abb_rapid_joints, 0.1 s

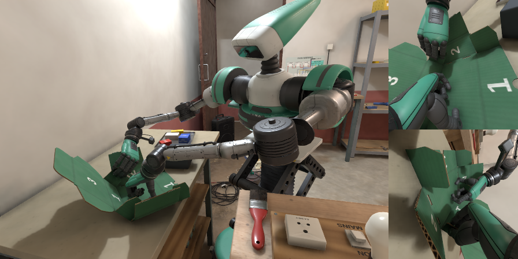R joints 33 60 -24 99 88 -50 -93, 589 -295 49, 68 -8 -73, 4 100 -7, 0, tips 14 40 123, 20 52 125, 2 52 126, -12 51 122, -28 49 109. L joints 89 4 -96 63 89 -42 -10, 559 -153 -1, 0 0 -100, -39 92 0, 29, tips 14 -16 107, 16 -78 107, 6 -44 74, -10 -40 66, -21 -39 60. Torso joints 192. Base. Camera 781 479 456, -56 -77 -31, -80 60 -6
T_ROB_R: MoveAbsJ [33.1,59.9,-23.7,98.5,88.0,-49.9,-93.1], vmax, fine, tool0;
T_ROB_R: g_MoveTo 0.0;
T_ROB_R: Set_thumb [14.4,40.3,123.3];
T_ROB_R: Set_index [20.0,52.3,124.6];
T_ROB_R: Set_middle [2.2,51.6,125.7];
T_ROB_R: Set_ring [-12.4,50.6,121.7];
T_ROB_R: Set_little [-27.7,49.0,109.3];
T_ROB_L: MoveAbsJ [89.2,4.1,-96.5,63.1,89.0,-41.8,-9.9], vmax, fine, tool0;
T_ROB_L: g_MoveTo 29.4;
T_ROB_L: Set_thumb [14.3,-16.2,107.0];
T_ROB_L: Set_index [16.0,-77.5,107.4];
T_ROB_L: Set_middle [6.1,-43.6,74.3];
T_ROB_L: Set_ring [-9.7,-40.4,65.9];
T_ROB_L: Set_little [-21.4,-39.1,60.0];
Set_torso [192.3];
Set_base [0.0,0.0,0.0];

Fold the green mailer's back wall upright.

T_ROB_R: MoveAbsJ [33.3,59.6,-23.8,97.9,87.9,-49.9,-93.2], vmax, fine, tool0;
T_ROB_R: Set_thumb [20.5,77.2,101.4];
T_ROB_R: Set_index [19.5,31.3,113.7];
T_ROB_R: Set_middle [4.6,37.9,117.5];
T_ROB_R: Set_ring [-11.5,43.8,118.5];
T_ROB_R: Set_little [-27.6,49.0,109.3];
T_ROB_L: MoveAbsJ [88.0,3.6,-96.5,61.8,89.4,-41.1,-11.4], vmax, fine, tool0;
T_ROB_L: g_MoveTo 28.2;
T_ROB_L: Set_thumb [14.9,-17.5,108.2];
T_ROB_L: Set_index [15.7,-77.8,107.6];
T_ROB_L: Set_middle [6.1,-43.7,74.4];
T_ROB_L: Set_ring [-9.7,-40.6,66.0];
T_ROB_L: Set_little [-21.3,-39.2,60.0];
